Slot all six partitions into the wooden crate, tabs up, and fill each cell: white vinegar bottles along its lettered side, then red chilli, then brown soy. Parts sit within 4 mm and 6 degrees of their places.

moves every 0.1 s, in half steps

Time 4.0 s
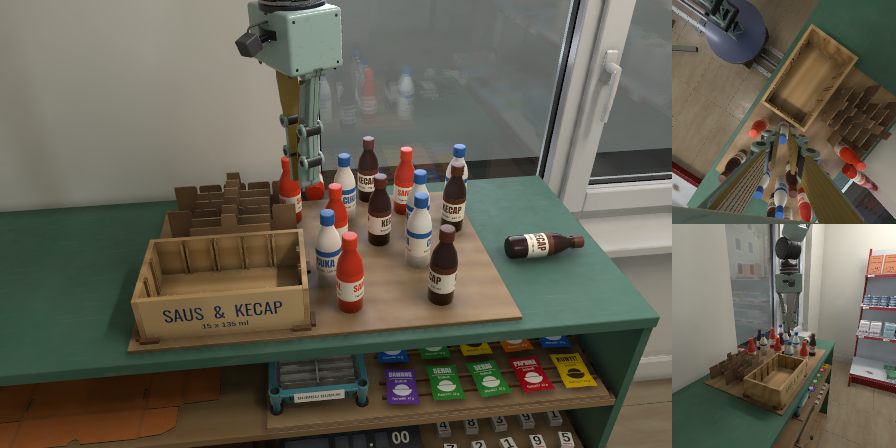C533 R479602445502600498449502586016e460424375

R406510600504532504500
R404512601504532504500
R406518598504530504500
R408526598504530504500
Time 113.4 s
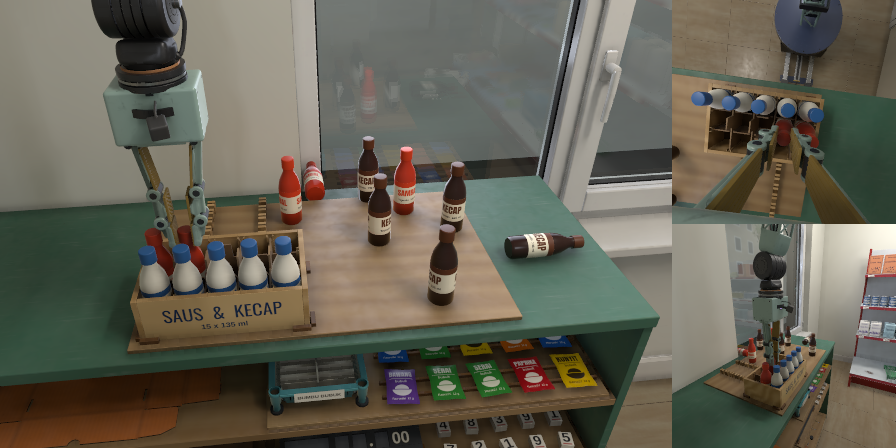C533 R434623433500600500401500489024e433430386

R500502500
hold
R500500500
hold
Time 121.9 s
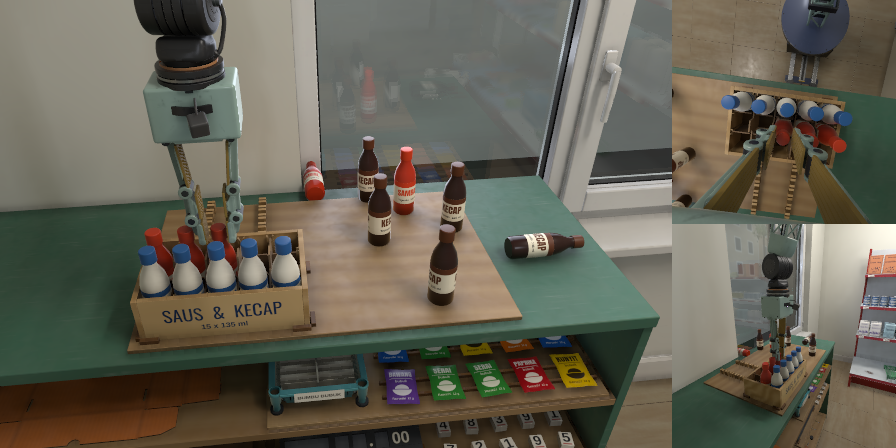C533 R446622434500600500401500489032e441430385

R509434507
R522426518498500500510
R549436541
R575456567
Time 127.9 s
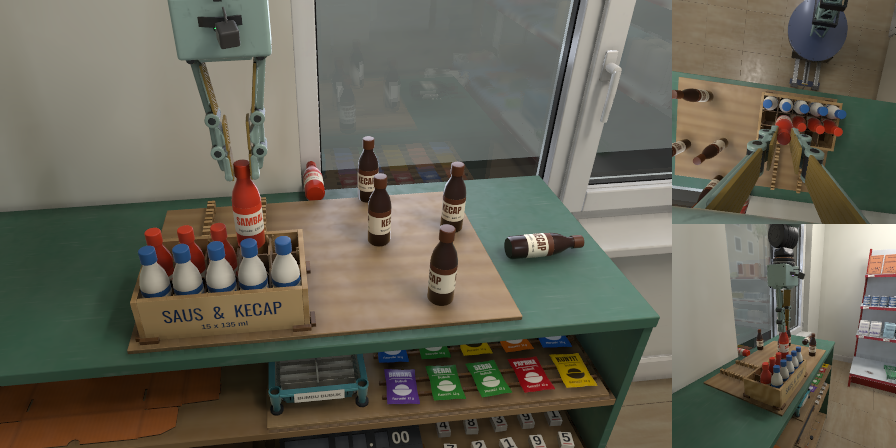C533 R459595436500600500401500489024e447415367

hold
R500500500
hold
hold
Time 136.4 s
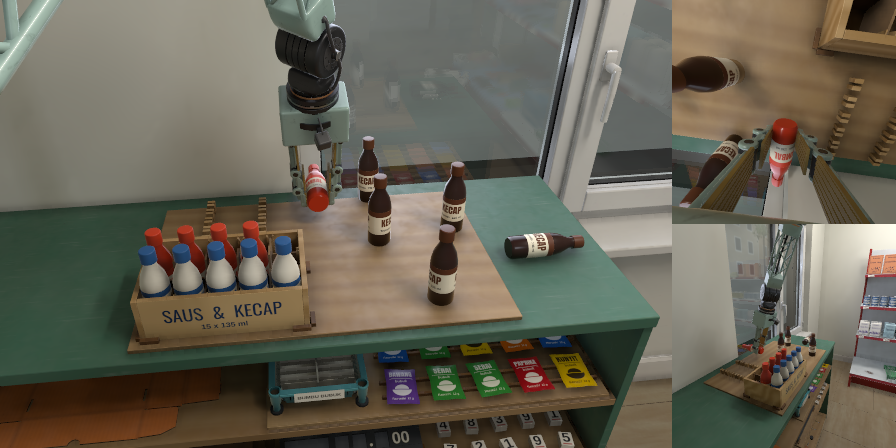C533 R484645495498596529400501490043e467467409

R510510404
R505526433
R502540466496498500500
R501542488
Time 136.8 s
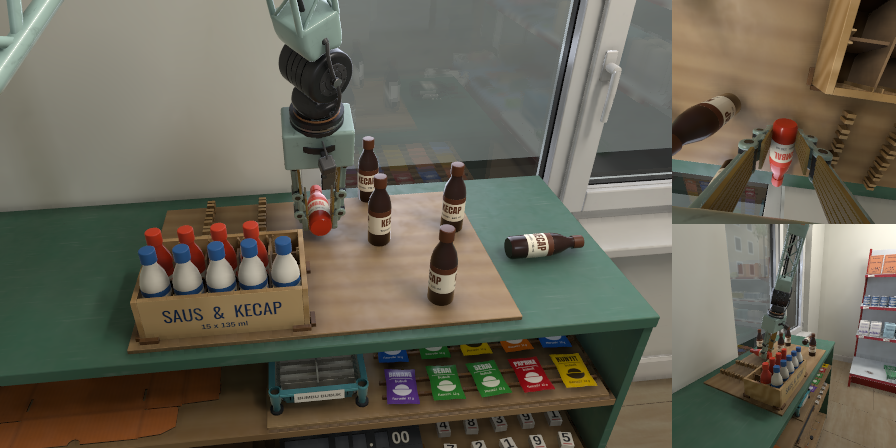C533 R485651483498596527401500490043e471465406

R500530496
R500512500
R500504502
hold
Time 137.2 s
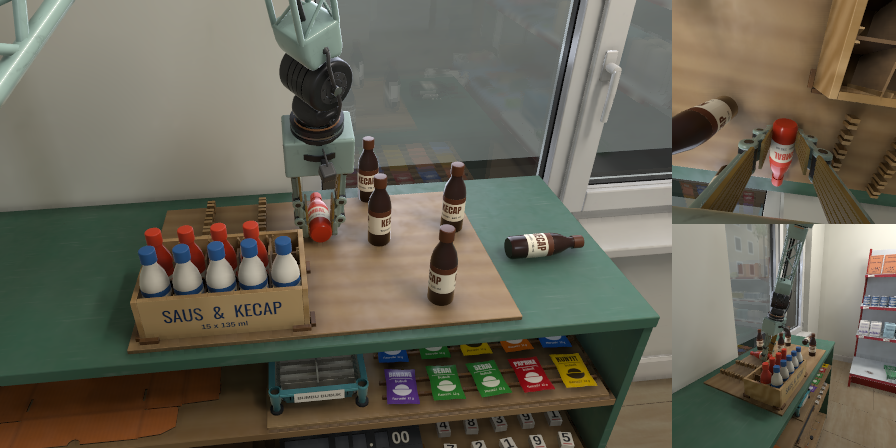C533 R485653483498596526401500490043e471467408

hold
R500500500500500500500
hold
hold
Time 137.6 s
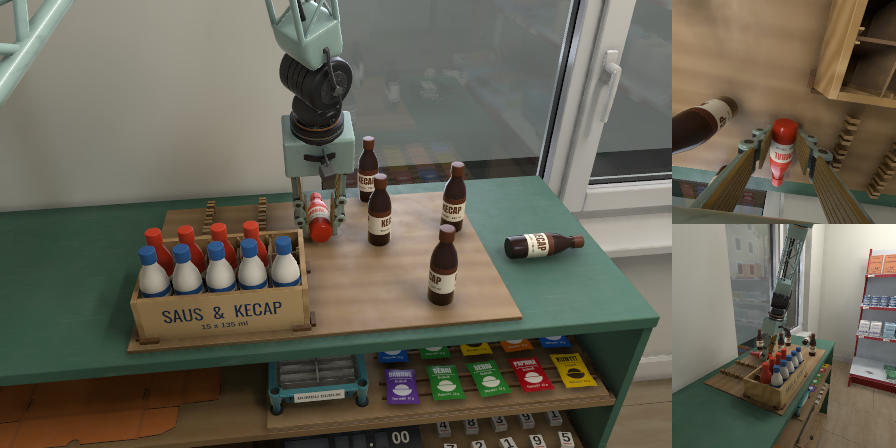C533 R485653483498596526401500489043e471467408

hold
hold
hold
hold
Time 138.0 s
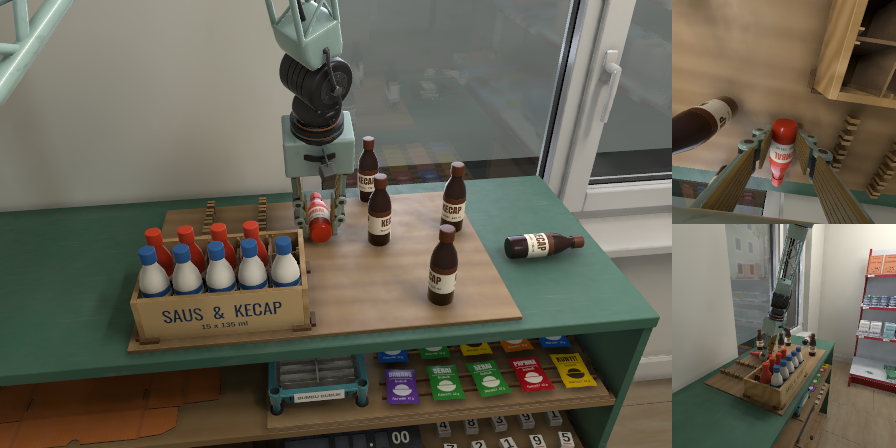C533 R485653483498596526401500489043e471467408

hold
R500500500500500500514
hold
hold
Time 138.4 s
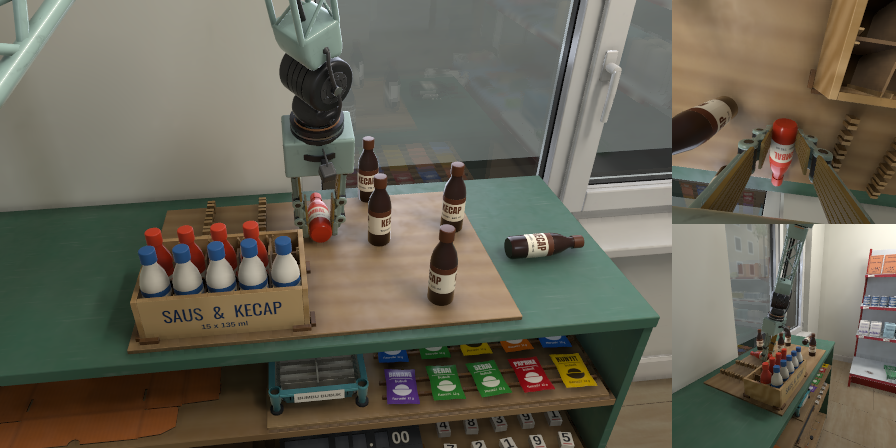C533 R485653483498597526401500489048e471467408

hold
hold
hold
R500496500
R500482502
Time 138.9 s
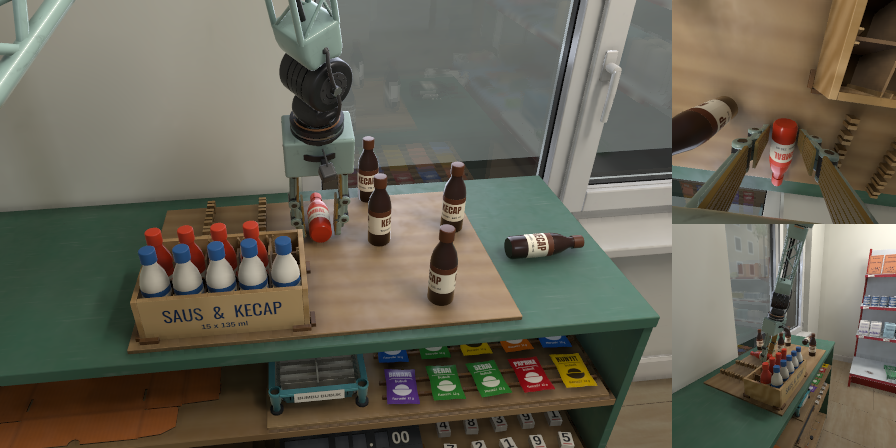C533 R485653483498596526401500490057e471467408

R500460504
R498430504
R497412510496500500490
R495420529492500501500
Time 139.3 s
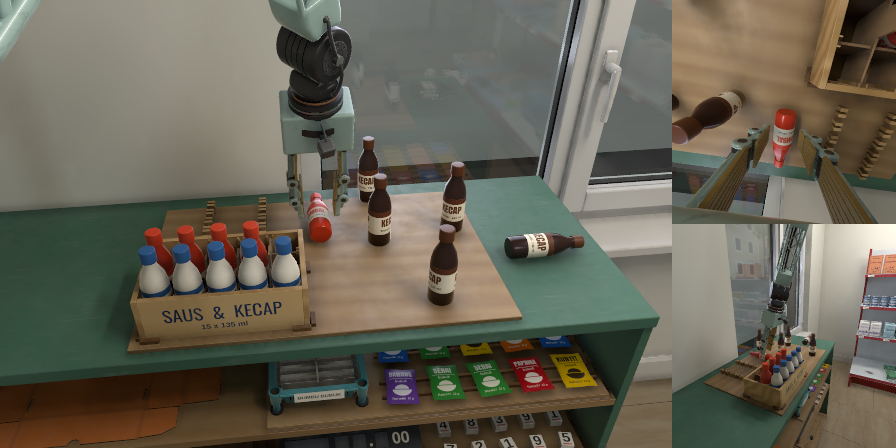C533 R484640484498596526401500490056e469458402

R495444545486500499500
R494468561482500498500
R492482577477500496500
R491496587476500497500
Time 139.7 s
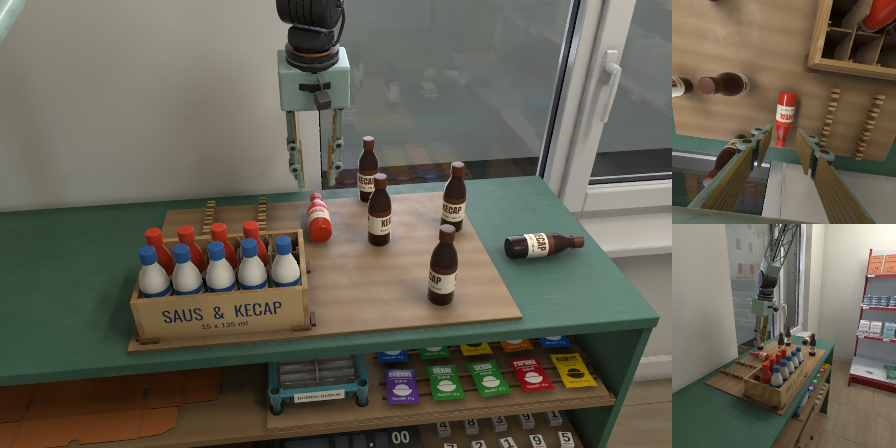C533 R483631496498599514401500489047e465461406

R492520581477500496500
R491540565483500496500
R494552543492500497500
R496548521498500498500
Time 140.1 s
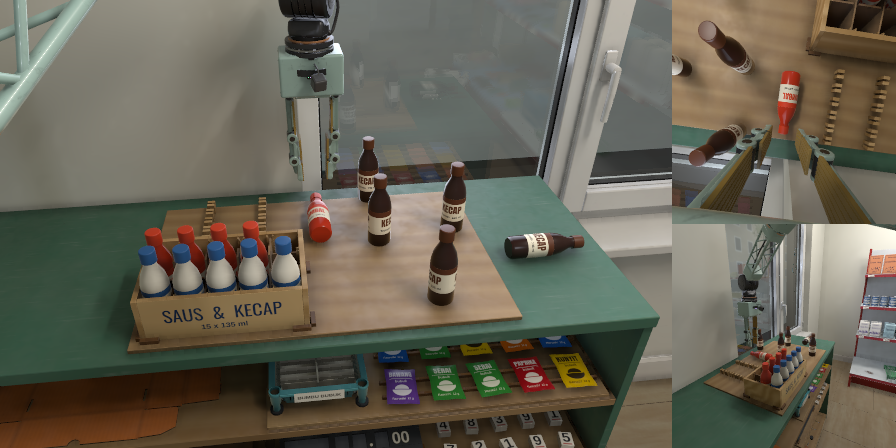C533 R482637510500600499401500490047e462482417

R498532504
R498518500
hold
hold
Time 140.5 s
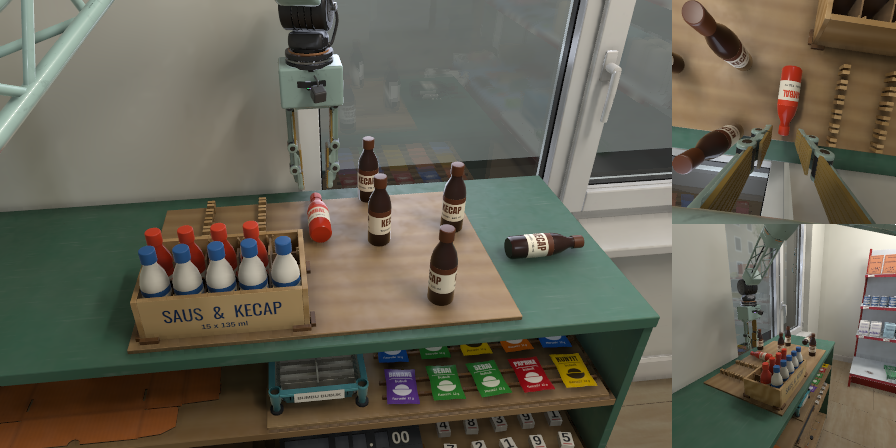C533 R482641510500600499401500490047e462485419

hold
hold
R500524498
R500548498
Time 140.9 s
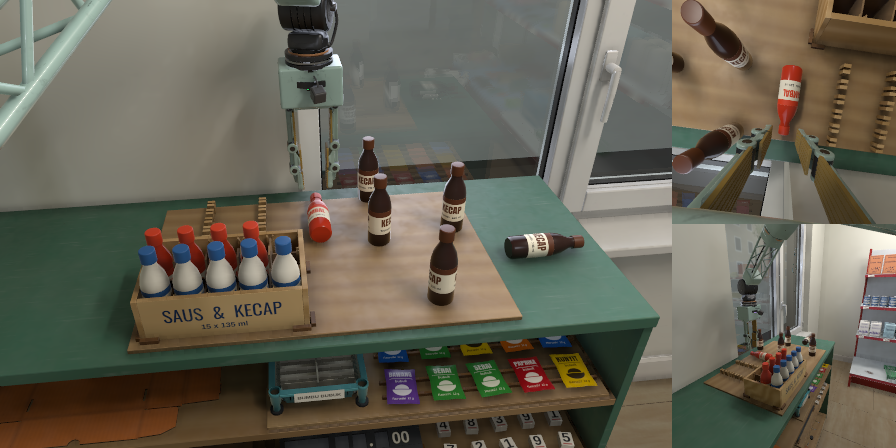C533 R482642510500600500401500490047e462486419

R500560498
R498548498
R498528498
hold
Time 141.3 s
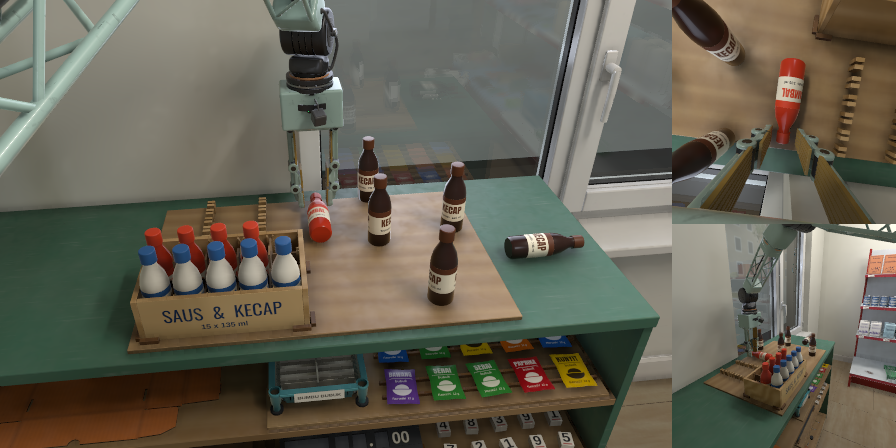C533 R482653510500600500401500490047e462493421

hold
R500498500502500500473
hold
R502500500500500500500
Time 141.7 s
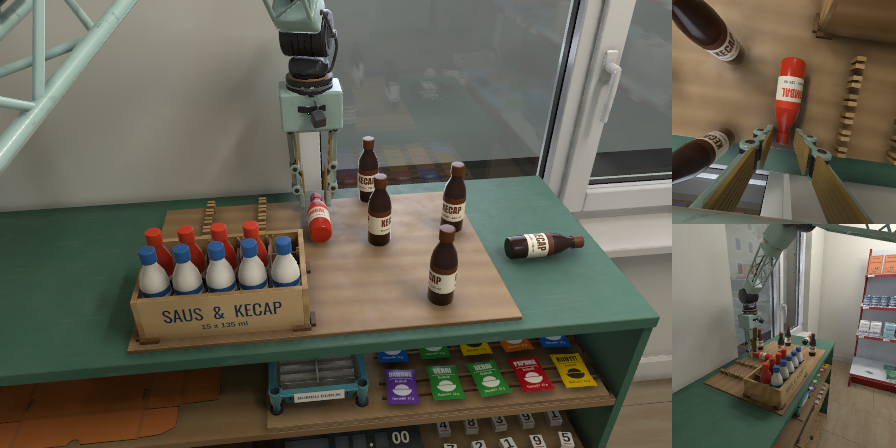C533 R482653510500600500401500490034e462492421

hold
hold
R500500500
hold
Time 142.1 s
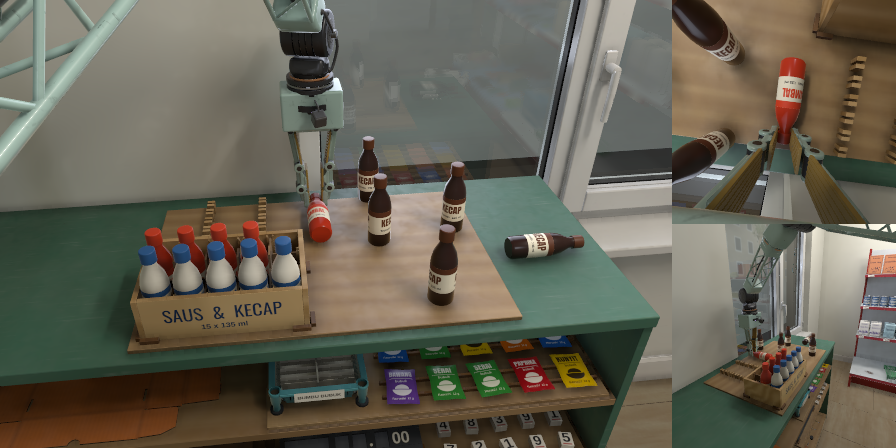C533 R482653510500600500401500490024e463492421

hold
R501480494
R501458486
R502436478
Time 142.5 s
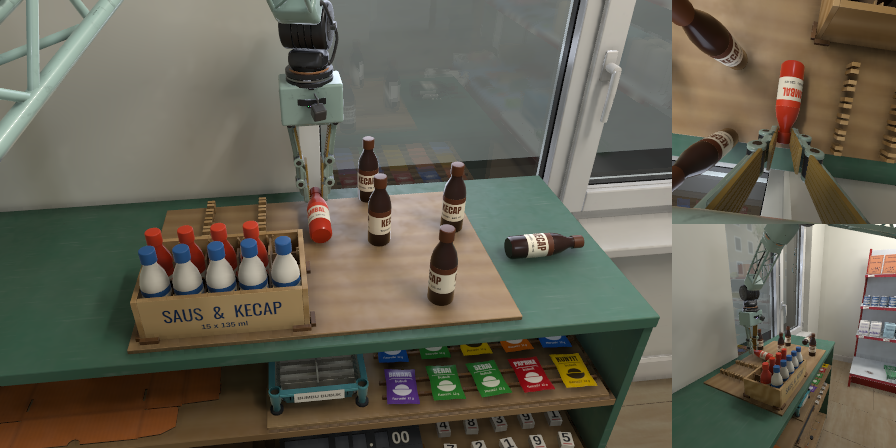C533 R482647508500600501401501490024e462488420

R503432472
R504432465
R504432461
R505438455
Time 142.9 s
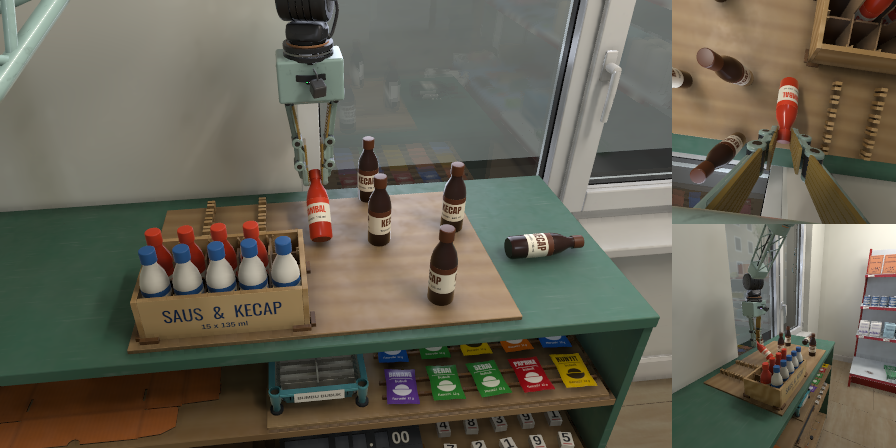C533 R482633500500600502401501490024e462473413

R507442449
R507442447
R507440449
R507436455
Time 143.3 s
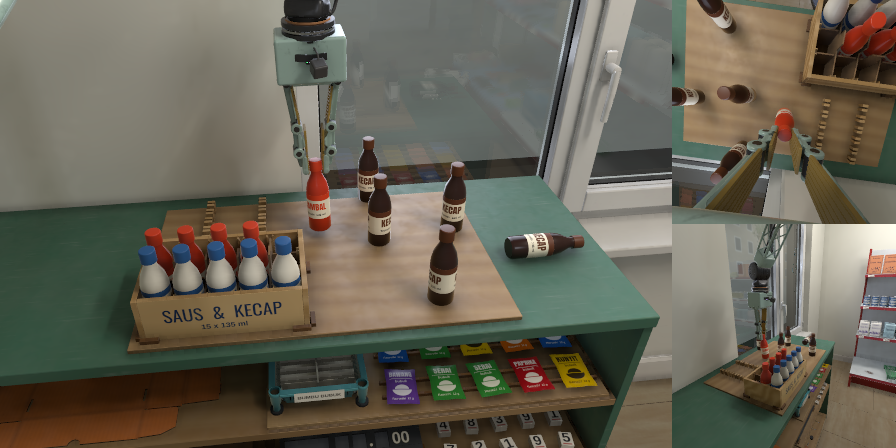C533 R484621490500600502401501490024e463458404

R506436461
R503442472
R502454480496500500490
R501472492
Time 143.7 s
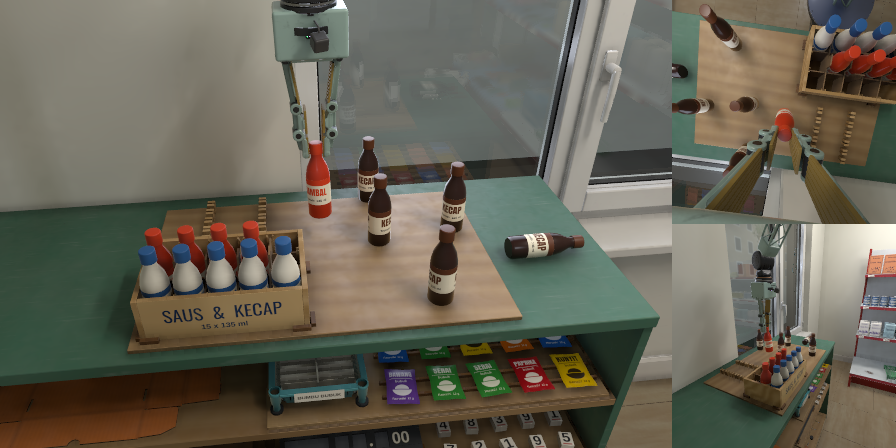C533 R484610484500600501401500490024e462448397

R502486496
hold
hold
hold
hold
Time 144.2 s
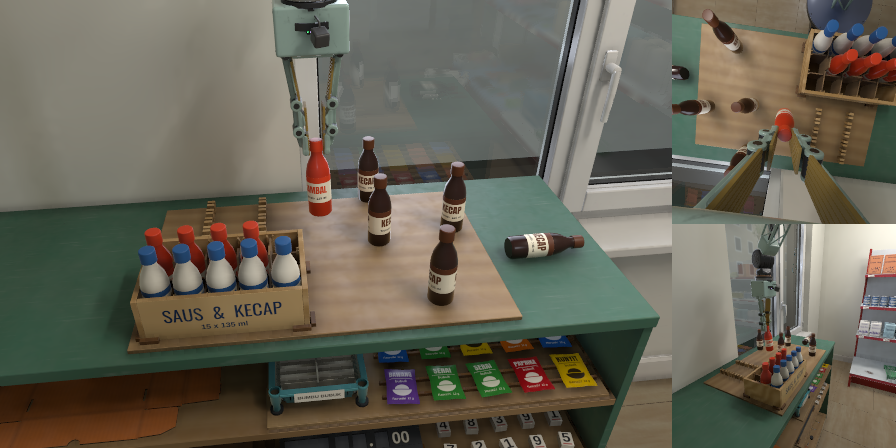C533 R484609484500600500401500490023e462447397

hold
hold
R494488483
R488474461502500500500
R481452434504500502500
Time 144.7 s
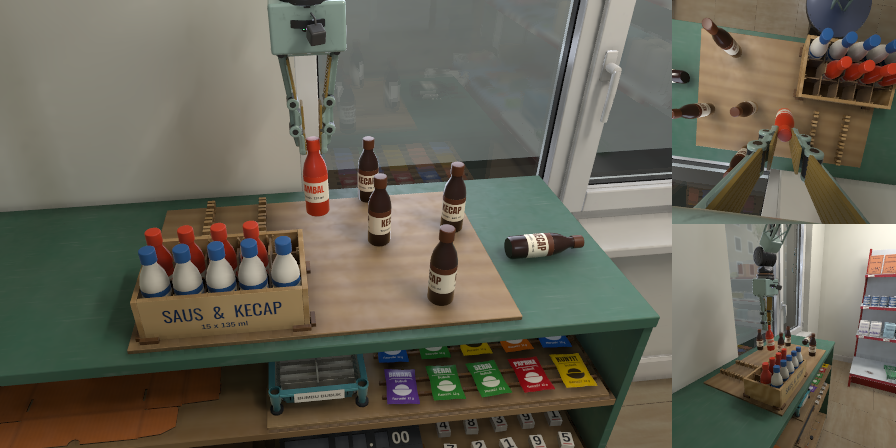C533 R483606478500600502401501490023e461443394

R474440410504500502500
R471430394502500504500
R468430391500500504500
R470442390498500504500
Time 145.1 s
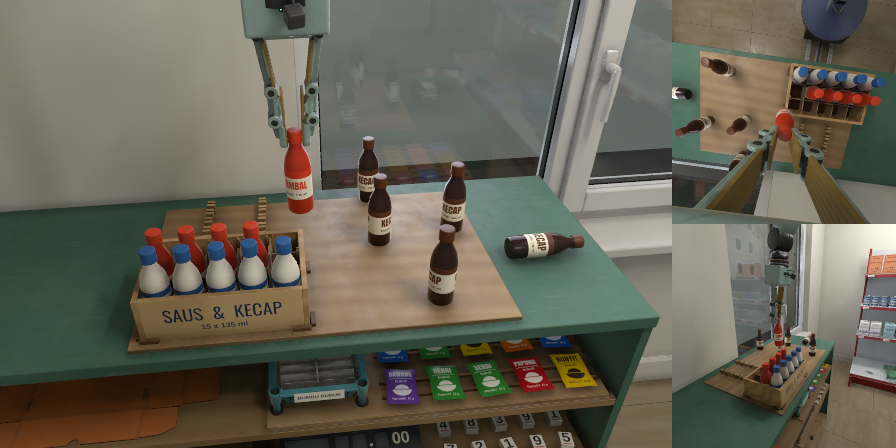C533 R476592457500600509401500490023e457423374

R471460394498500504500
R475492412498498504500
R483524437
R493544469494500503500
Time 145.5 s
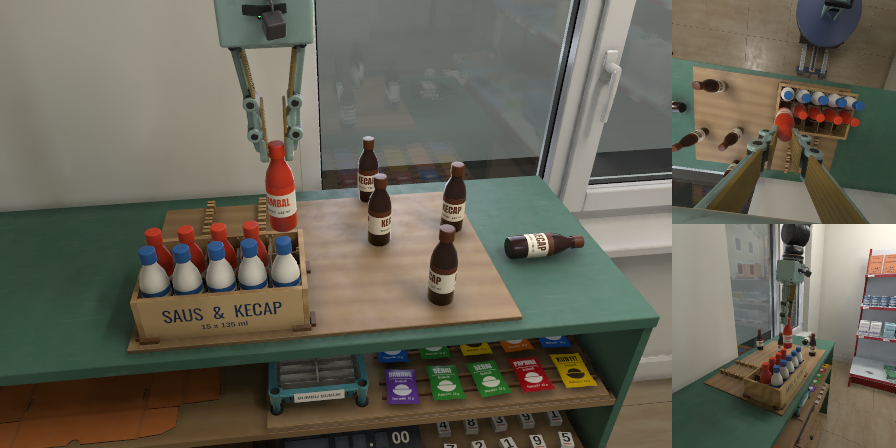C533 R472592440498599510401499489023e455413362

R497544488
R500528498
R500512500
R500502500
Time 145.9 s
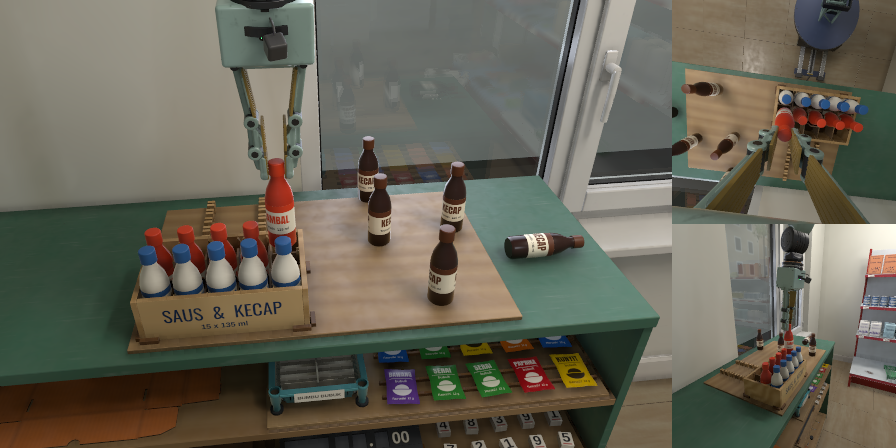C533 R471597440497600509401498490023e456417367

hold
hold
hold
R500502500
R500506500
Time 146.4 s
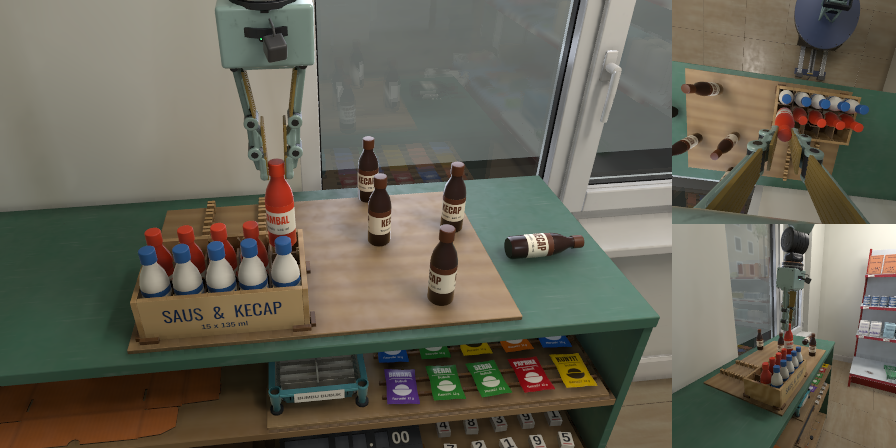C533 R471598440498600509401498490023e456417367

R500510500
R500510500
R500510500
R500510500
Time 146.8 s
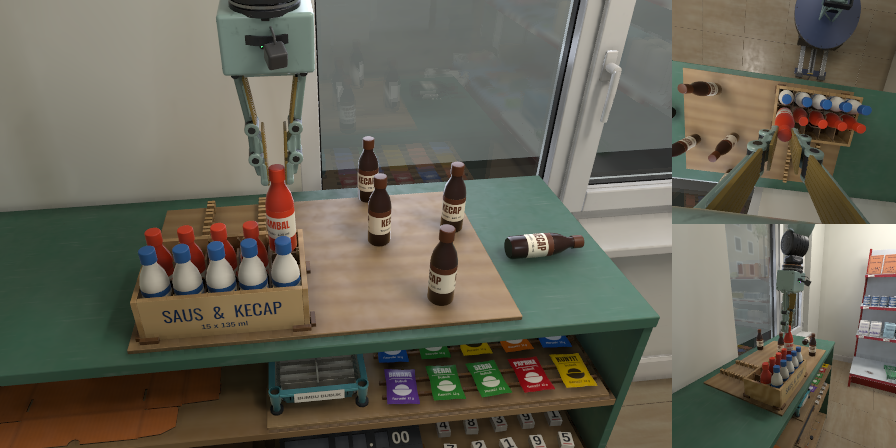C533 R471600440498600509401498489023e456418368

R500512500
R500512500
R500510500
R500510498
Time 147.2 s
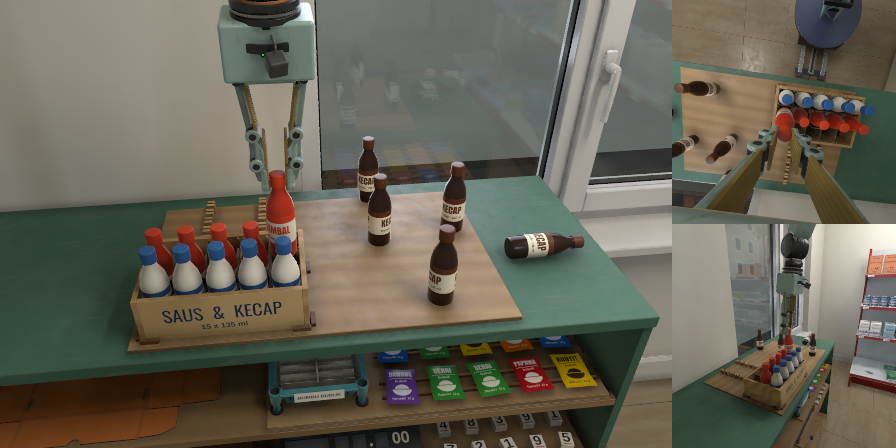C533 R471603440498600509401498489023e457419370

R500510498
R500512500502500500500
R500510500
R500510500
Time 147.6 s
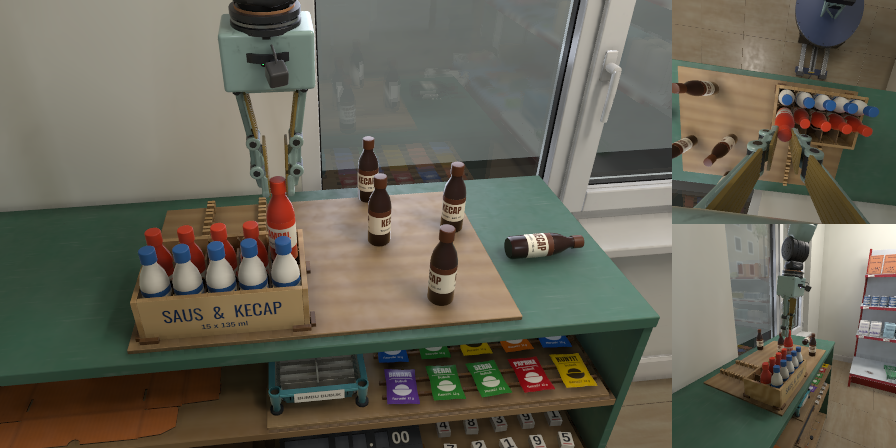C533 R471605440498599510401499489023e457421371

R500510500
R500510500
R500510500
R500510500
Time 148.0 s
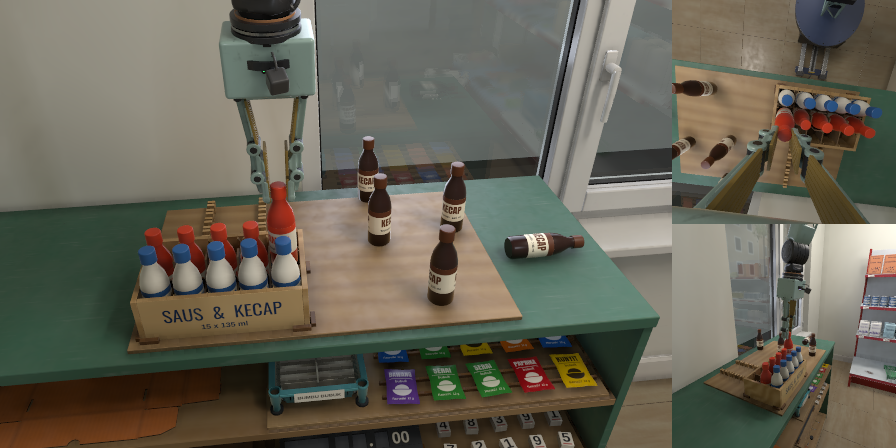C533 R471608440498600510401499489023e458422373

R502512500
R502510500
R500510500
R498510500
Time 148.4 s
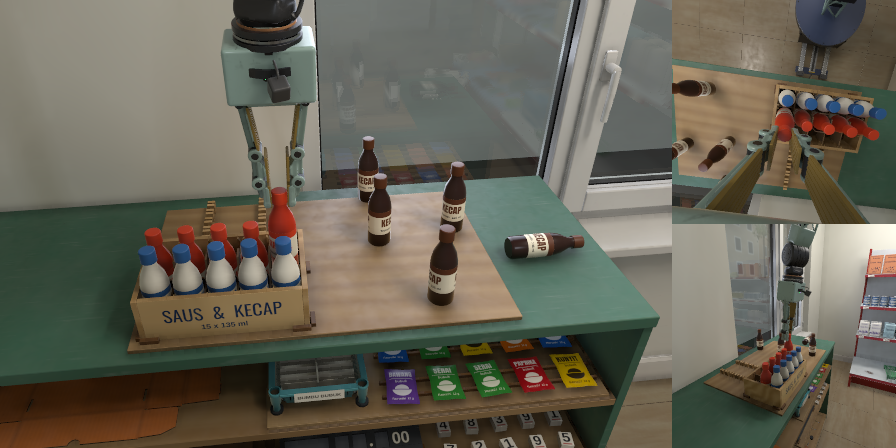C533 R472610440498600510401499489023e458423375

R500510500
hold
hold
hold
hold
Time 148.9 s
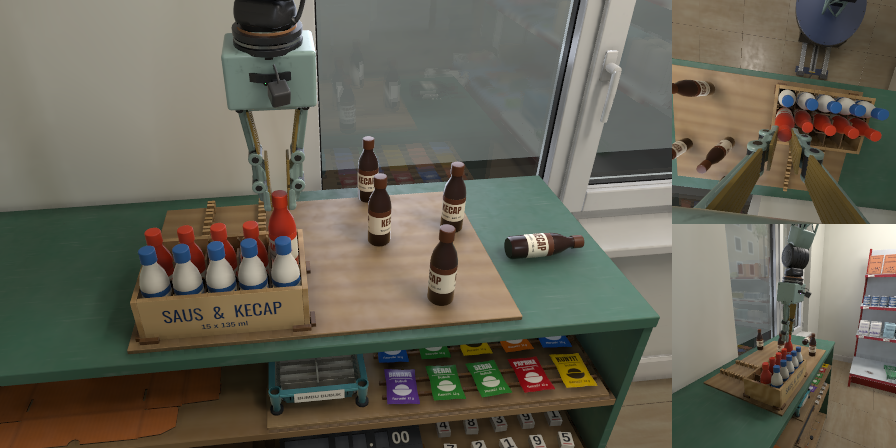C533 R472611440498599510401499489023e458424375

R500516500
R500532500
R500548502
R500552498
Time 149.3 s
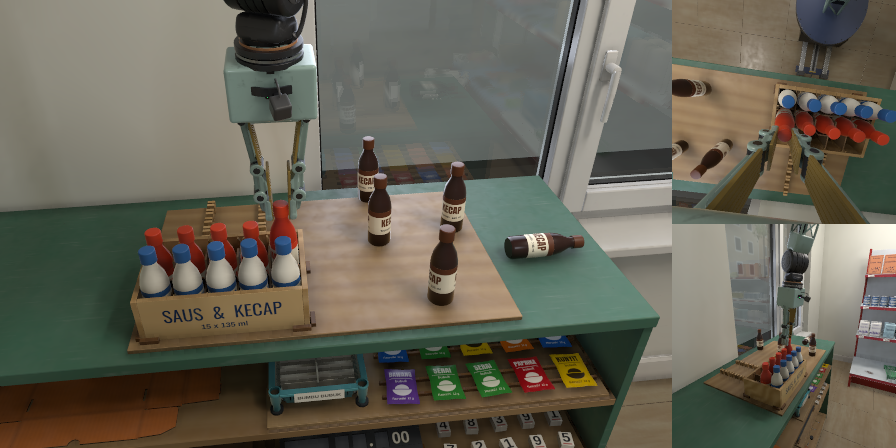C533 R472617440497600509401498489023e460428380

R500546500
R500532500
R500514500
R500504498
